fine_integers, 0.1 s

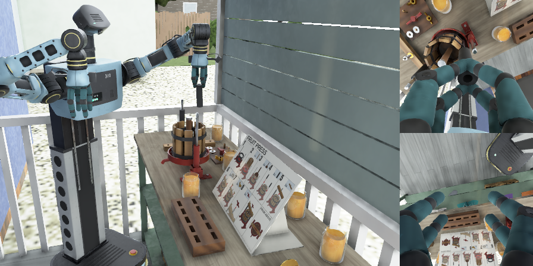R 388 -332 435, 0 0 -100, -62 79 0, 57, tips 19 -37 131, 19 37 132, -19 36 131, -19 -36 131. L 506 201 445, 0 0 -100, 34 -94 0, 0, tips 19 3 129, 19 -3 129, -19 -1 130, -19 5 131. Base. Camera 1255 -1028 742, -49 81 -34, 85 52 2
38849,-33239,43457,-10282,29677,-8,5718,1858,-3662,13122,1857,3676,13150,-1857,3596,13089,-1857,-3616,13075,50563,20052,44503,30913,5428,-47,0,1946,312,12900,1857,-295,12863,-1857,-126,12985,-1857,490,13136,0,0,0

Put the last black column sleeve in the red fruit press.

38843,-33254,43454,-10284,29684,-18,5682,1858,-3645,13121,1857,3693,13149,-1857,3630,13091,-1857,-3661,13066,50854,18476,43694,30525,5359,-192,0,1810,-433,12514,1857,1073,12082,-1857,1525,11996,-1857,-1499,11993,17,-8,-2
